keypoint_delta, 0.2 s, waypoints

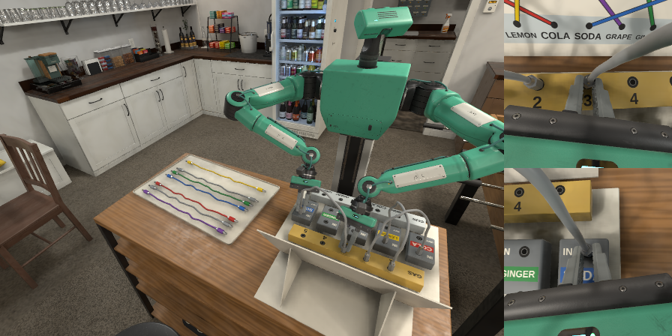R 153 706 719, -22 79 -57, -94 -1 35, 14. L 269 706 539, -39 79 -48, -77 1 64, 14. Base. Camera 775, -3 57 82, 100 5 0

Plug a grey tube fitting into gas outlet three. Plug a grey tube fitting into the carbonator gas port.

R500500500513500495489500504 L500499501491499506511498490 B500500500
